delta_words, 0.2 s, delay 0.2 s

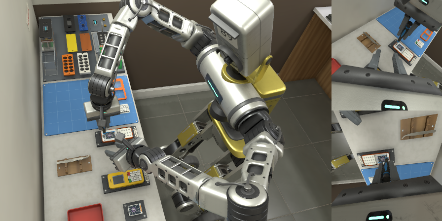R -112 889 608, 1 100 0, -93 1 -36, 16. L -65 867 500, -58 64 50, 66 0 76, 34. Base. Camera 1006, 10 78 61, 99 -12 0

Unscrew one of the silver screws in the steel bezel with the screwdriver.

R down 8 ccw 1 close 15 L right 0 B500500500
